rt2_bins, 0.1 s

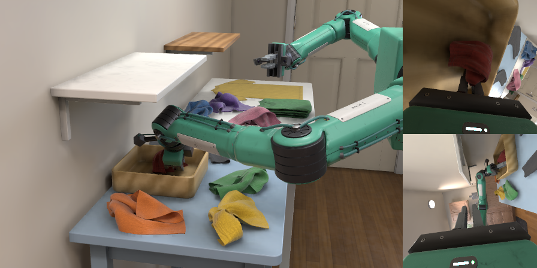R 490 -145 1075, 31 95 4, 0 5 -100, 13. L 689 177 828, 4 -64 -77, 0 -77 64, 9. Base. Camera 376 1408 1328, 19 -93 -31, -98 -21 1

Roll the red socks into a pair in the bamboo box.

0 128 128 128 128 128 128 225 128 128 128 128 128 128 240 128 128 128
